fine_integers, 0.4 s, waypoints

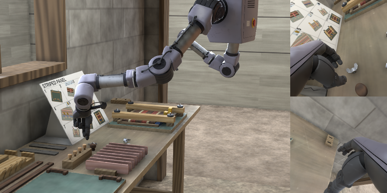R 480 -339 237, 0 0 -100, 100 0 0, 96, tips 15 -12 123, 26 105 124, 5 106 125, -16 106 122, -40 102 103. L 452 533 53, -1 0 -100, -63 77 0, 30, tips 15 -24 125, 22 -69 125, 5 -69 125, -11 -40 66, -27 -38 59. Base. Camera -613 2029 597, 46 -87 -20, -88 -47 1
47992,-33946,23688,22213,22214,1,9600,1502,-1209,12305,2592,10545,12443,500,10635,12531,-1610,10622,12173,-3973,10204,10317,45155,53251,5299,10529,-29541,5,3005,1468,-2415,12455,2248,-6931,12513,500,-6909,12548,-1130,-3994,6569,-2703,-3751,5927,0,0,0

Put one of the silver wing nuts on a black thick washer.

47967,-33942,23684,22214,22214,-4,9600,1499,-1201,12307,2591,10539,12445,500,10631,12533,-1610,10615,12175,-3972,10200,10320,44573,50739,4171,10688,-29580,-19,3000,1472,-2416,12459,2274,-6960,12516,500,-6892,12502,-1142,-3986,6569,-2726,-3742,5931,-1,-15,1
